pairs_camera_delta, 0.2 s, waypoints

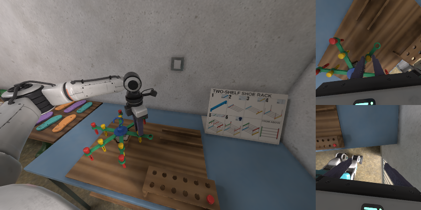R 393 202 114, 0 84 55, 90 24 -37, 128. L -94 130 530, 0 84 55, 54 46 -70, 28. Base. Camera 551, 0 -84 -55

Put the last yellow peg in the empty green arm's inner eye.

R: position x=+0 y=+0 z=+0 | L: position x=+0 y=+0 z=+0 rotation rx=+0.0 ry=+0.0 rz=+0.1 grip=+8 | base forward=+0 left=+0 turn_left=+0.0
